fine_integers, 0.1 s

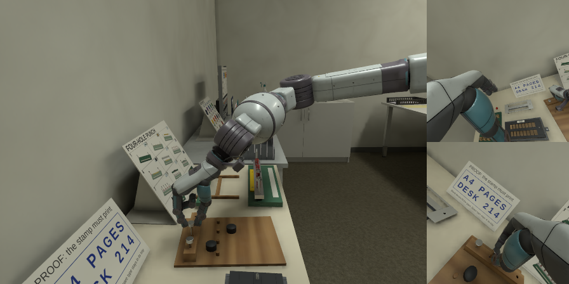R 892 -121 80, 4 0 -100, 100 -2 4, 4, tips 21 41 153, 24 77 155, 8 54 82. L 725 149 590, 0 0 -100, -99 -12 0, 119, tips 22 14 152, 30 -130 154, 6 -130 154. Camera 868 541 479, -7 -96 -26, -100 8 -4
89164,-12066,8034,22174,21824,458,377,2096,4137,15321,2382,7674,15475,850,5433,8172,72515,14876,58990,-23470,20863,22,11900,2151,1358,15193,2991,-12961,15359,581,-13015,15447

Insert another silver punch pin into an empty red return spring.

88919,-12256,10434,22179,21836,422,0,2200,4717,15196,2462,7123,15347,848,5535,7992,72472,14886,58941,-23472,20863,26,11900,2151,1358,15193,2991,-12961,15359,581,-13015,15447
